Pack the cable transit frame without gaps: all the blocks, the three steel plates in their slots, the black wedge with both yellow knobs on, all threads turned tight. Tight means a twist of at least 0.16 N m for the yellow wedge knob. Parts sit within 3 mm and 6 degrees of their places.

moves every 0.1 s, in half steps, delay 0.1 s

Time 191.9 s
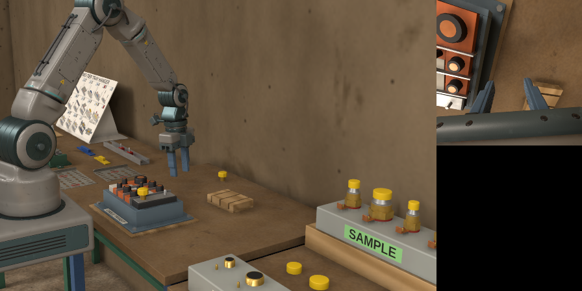C514 R474632673508600499549497587047e429512628

R543516577500462496500
R541514576500460496500
R541514576498460496500
R541514576498462496500
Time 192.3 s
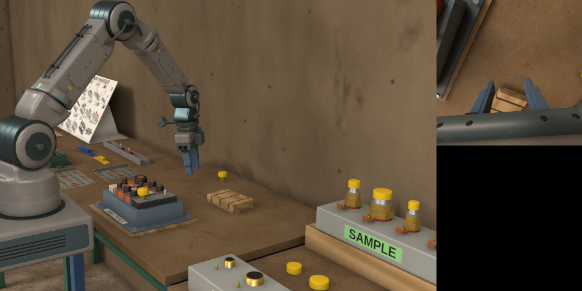C514 R482635688510599501524497597047e436522635

R543516578500462496500
R543514576500460496500
R543516577500460496500
R541514576500462494500
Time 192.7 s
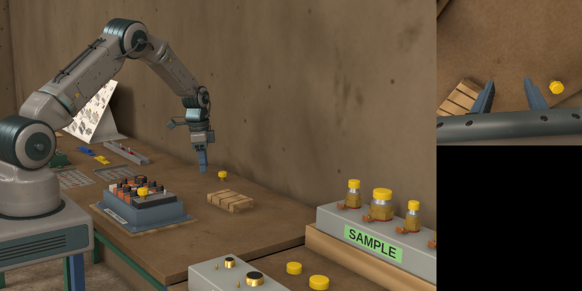C514 R491638704512599503496498600047e442535642

R541516576500462494500
R541514576498460496500
R541516576498462496500
R539514568500466496500
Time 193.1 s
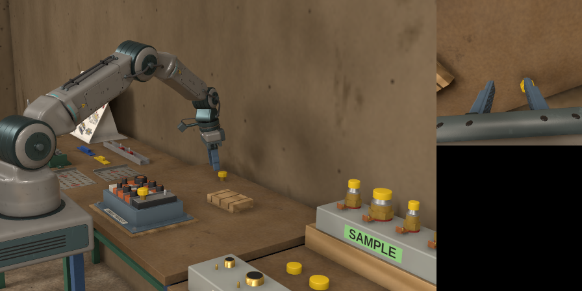C514 R499641720513599505469499595047e447554649

R523508544502478498500
hold
hold
R500496500500500498500
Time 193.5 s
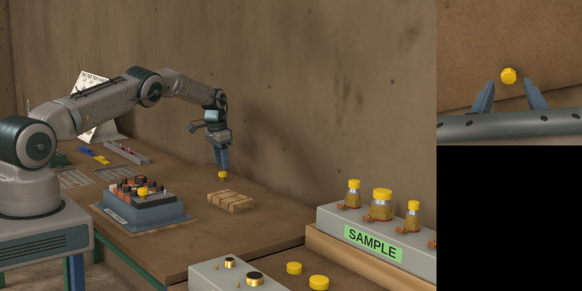C514 R503643727513599507457500590047e448564652

hold
R500508502
R502524500500496500500
R504538500500494500500
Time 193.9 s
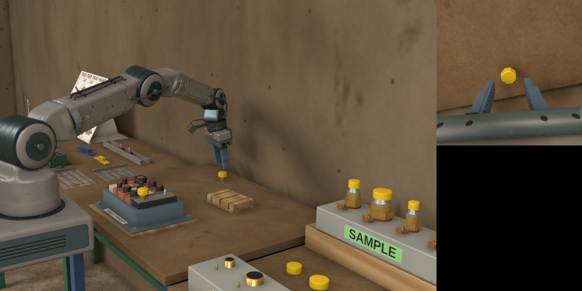C514 R503644727514599507457500590047e448565652

R506540500500494500500
R502532500500496500500
R500516500
R500504500500498498500
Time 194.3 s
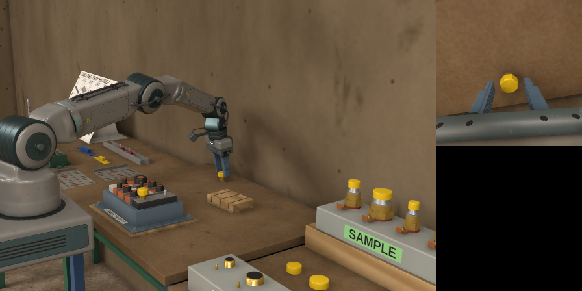C514 R504650727514599507453500589047e448569653

hold
R500500500500500500460
R500500500500500500460
R500500500500500500471
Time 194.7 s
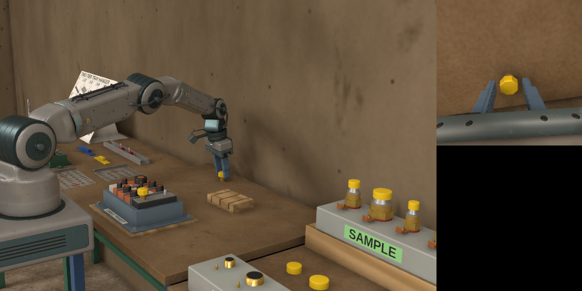C514 R504651727514599507453500588028e448569653

hold
hold
hold
R494480486500498500500
R486460472500492500500
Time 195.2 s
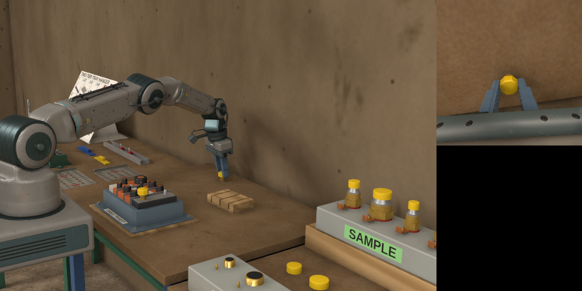C514 R504651727515599507453500588028e448569653

R477452444500480500500e511386450
R465466424500468502500
R461474410500462502500
R457474407498462502500
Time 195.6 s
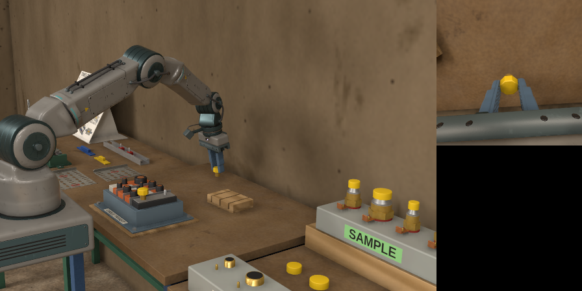C514 R498642713513599511436500577028e450543641

R455476407498462500500
R455476407498460500500
R457476406498460502500
R457476408498460502500
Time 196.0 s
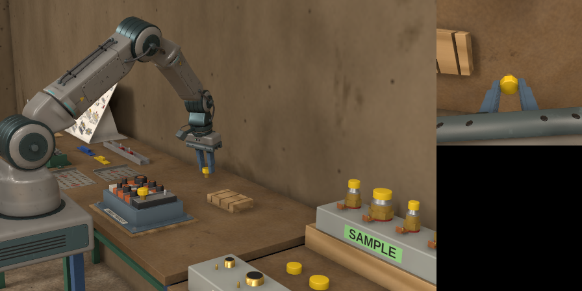C514 R489637694510599513418501557028e449526626

R457478407498462502500
R457476408500462502500
R457476408500462502500
R459476408500460500500
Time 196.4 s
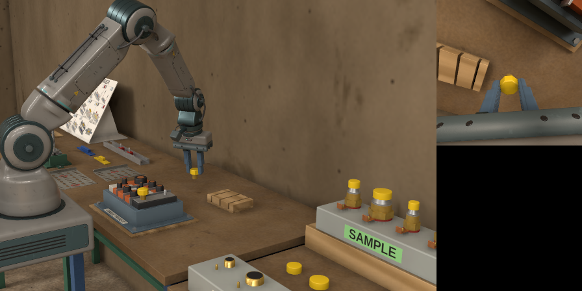C514 R481633678506599515407500536028e447517614

R457476407498460500500
R457476408498460500500
R457476407498462502500e481466418
R461478412498462502500
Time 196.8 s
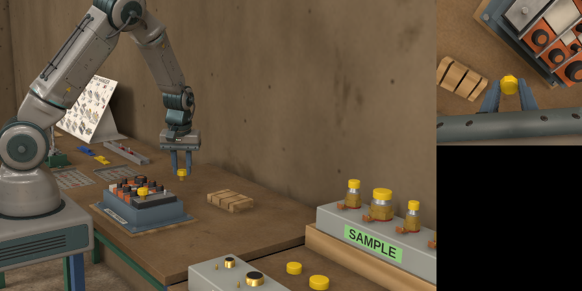C514 R471628657502599516400501505028e442507594

R463482420500462502500
R467490428500462500500
R471502438500474500500
R477512450498486500500
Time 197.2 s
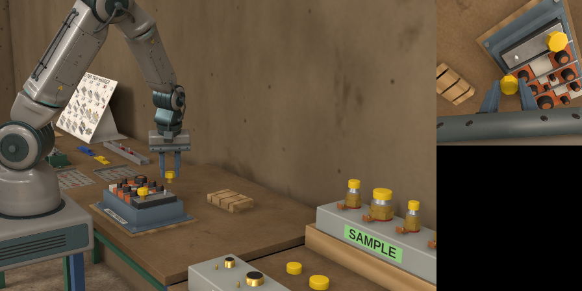C514 R464626642498599515402501481028e438502581

R486512472
R496506488
R500502498500500502500
R500500500
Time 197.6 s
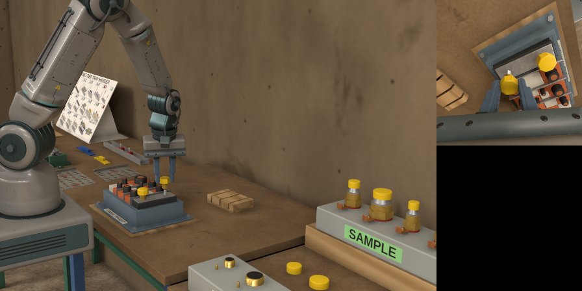C514 R463627638497599515402500479028e437502580

hold
hold
R502500500500500498500
R502500498
R502502498
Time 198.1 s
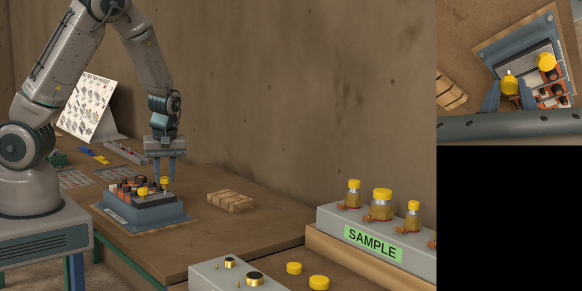C514 R463627638497599515402500479028e437502580

R500504500
R500508502
R500510504
R500510502
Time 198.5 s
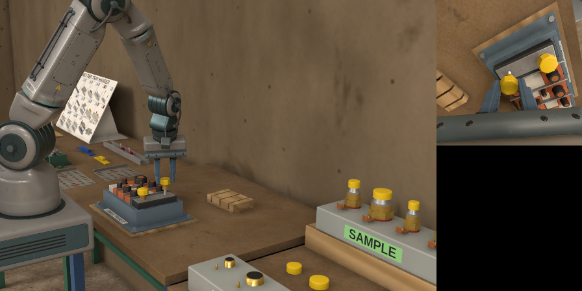C514 R463628638497599515402500479028e438503581

R500510500
hold
hold
hold
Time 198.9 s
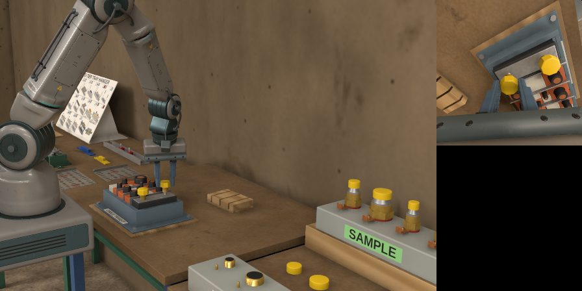C514 R463630638497599515402501479028e439503581

R500504500
R500510500500500500512
hold
hold
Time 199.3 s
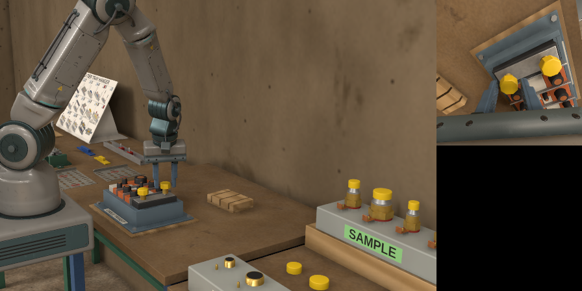C514 R463631638497599515402500479040e440504582

hold
hold
R500500500492500498500
R500502498482500496500
R500502500478498496500
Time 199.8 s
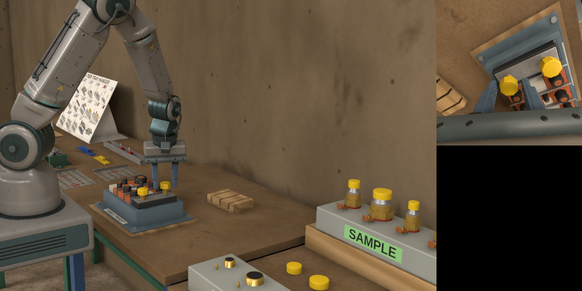C514 R463631638499600509402501479040e439503585

R500502500478492496500
R502502498486456496500
R500502500494416498500
R500500500500394500500
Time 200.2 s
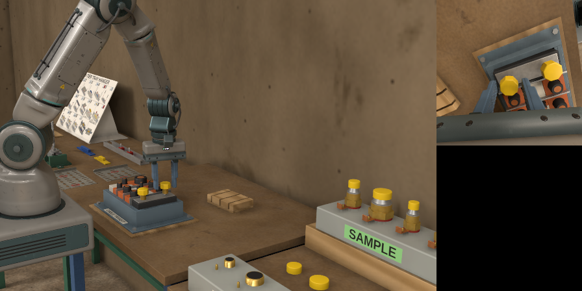C514 R463632638501600499412500452040e440504589

R500498500500388500500
R498500500500388500500e532522460
R498500500500388500500
R500500498500388502500
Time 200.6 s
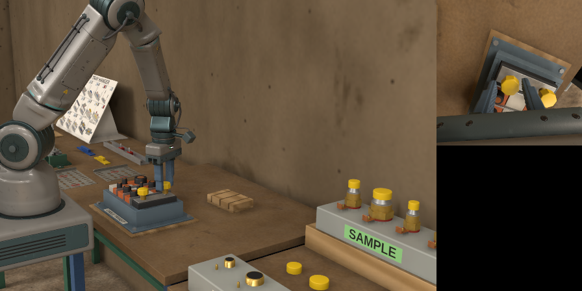C514 R463632638501600500472500404040e446508581

R500500498500394502500
R500500502500432500500
R502500500500472500500
hold
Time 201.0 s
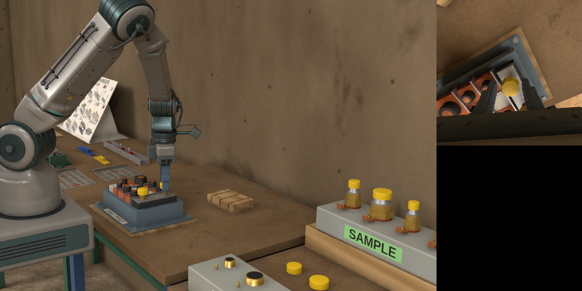C514 R463632638500600500521500402040e450512577

R500500500
hold
R500500500500500500480
hold
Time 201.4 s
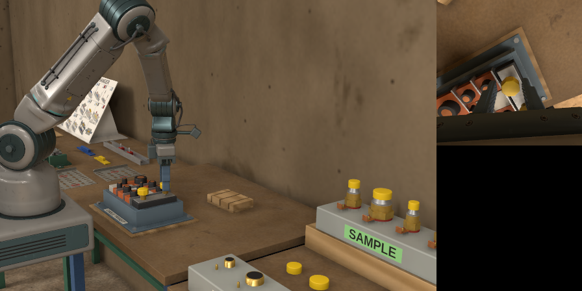C514 R463632638500600499522499402029e451512576

hold
hold
R500500500500526498500
R500500500500568498500
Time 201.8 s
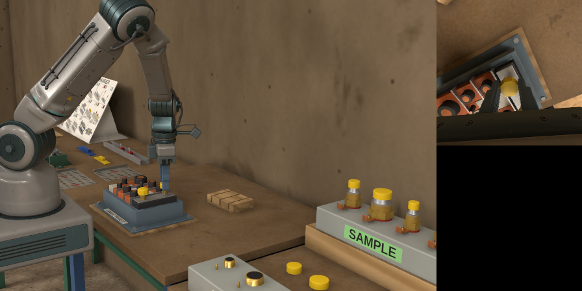C514 R463632638500600500517500401028e450511577

R500500502500602498500
R500500502500616500500
R500500500500618500500
R500500500500618500500
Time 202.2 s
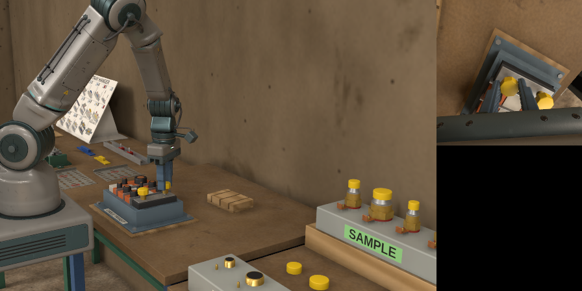C514 R463632638500600500453500412028e445507582

R500500500498616500500e474484534
R500500500500616500500
R500500500500616498500
R500500500500618500500
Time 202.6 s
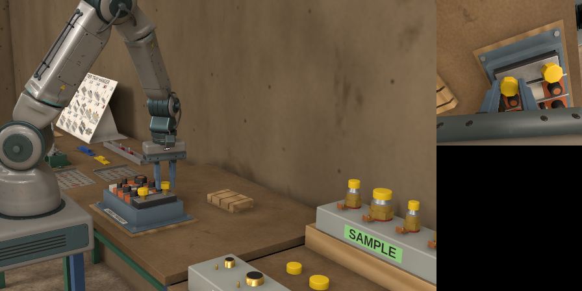C514 R463632638501600500401500483028e438503591

R500500500500618500500
R500500500500618500500
R498500500500616498500
R498500500500616498500
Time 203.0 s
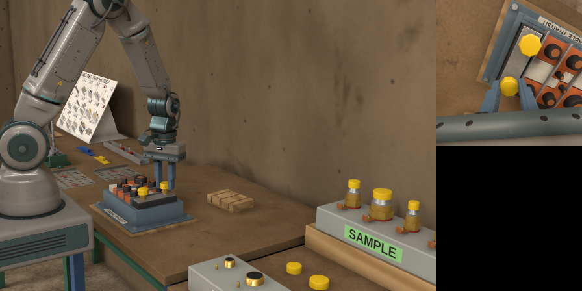C514 R463632638501600499421501561028e433501598

R498500498500616500500e484498522
R500500498500618500500
R500500500500618500500
R500500500500616500500
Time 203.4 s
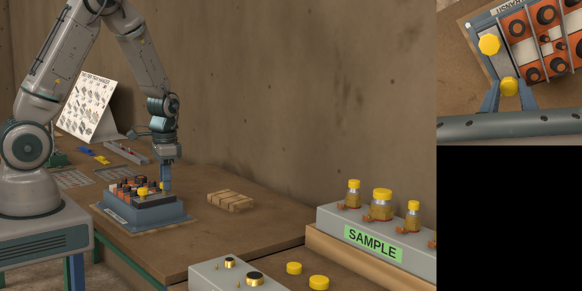C514 R463632638500600499491501600028e429501603

R500500500500616500500
R500500500500616500500
R500500500500618498500
R500500500500618498500
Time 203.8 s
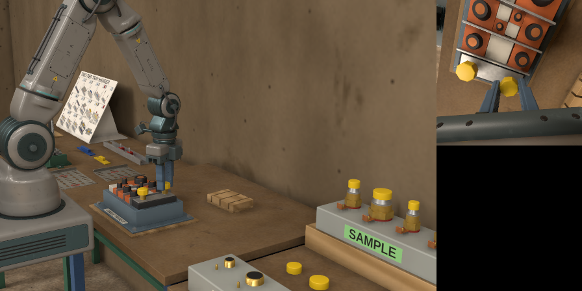C514 R463632638500600499558501582028e426500606

R500500500500618498500
R500500500500616498500
R500500502500592498500e490500514
R500500502500548498500
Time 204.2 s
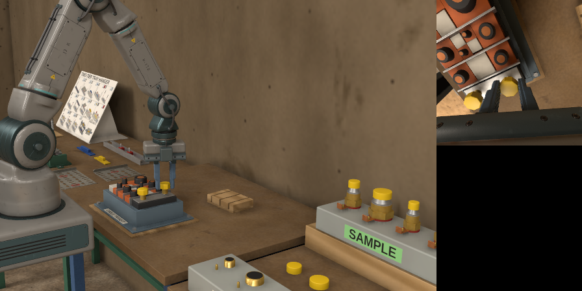C514 R463632638499600498600501508028e421501612

R502500500502514500500
hold
hold
R500500502500500498512
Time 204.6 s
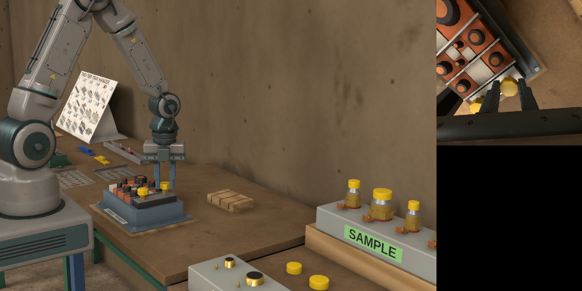C514 R463632638499600499600501502028e422501612

hold
hold
hold
R500500498500496500500
R500500500500464500500
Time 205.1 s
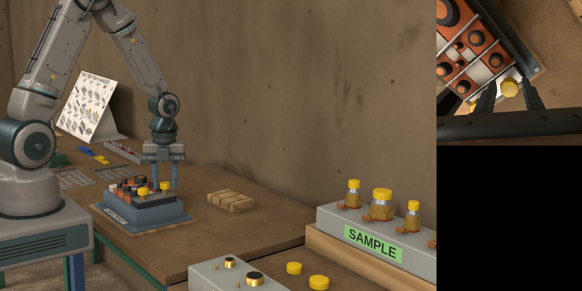C514 R463632638500600499600500502040e422501612

R500500500500422500500
R500500500498396502500
R500500498498388502500
R500500500500388502500
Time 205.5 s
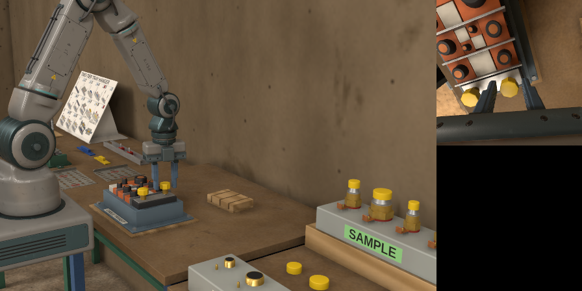C514 R463632638500600498585501553040e424500609

R500500500500388500500
R500500500500388500500
R500500500500388502500
R500500500500388502500
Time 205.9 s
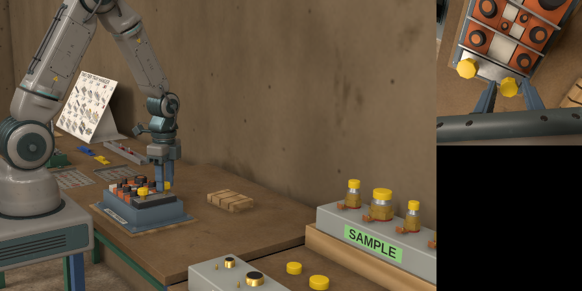C514 R463632638500600499523501597040e428501604

R500500500500388500500
R500500500498388500500
R500500500498388500500
R500500500500388502500
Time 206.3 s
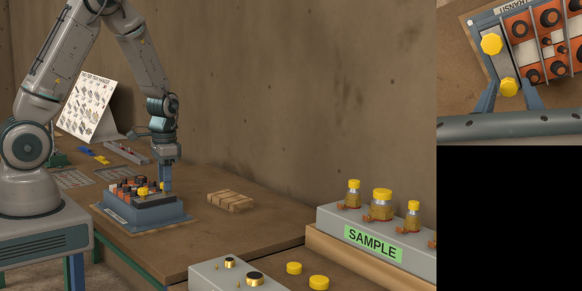C514 R463632638501600498447502585040e431501600

R500500500500388502500
R500500500500388502500e526508466
R500500500500388500500
R500500498500388500500
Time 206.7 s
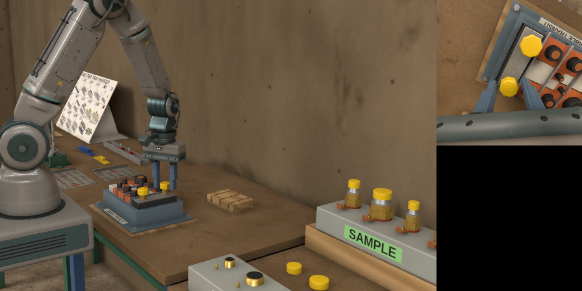C514 R463632638500600499403501523040e436503593

R500500500500388500500
R500500500500388500500
R500500500500388500500
R498500500500388500500e532520462
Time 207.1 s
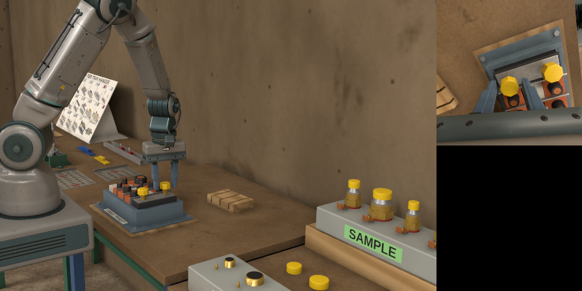C514 R463632638501600500415500447040e441505587

R498500500498388500500
R500500500498388502500
R500500500500392502500
R500500500500424500500
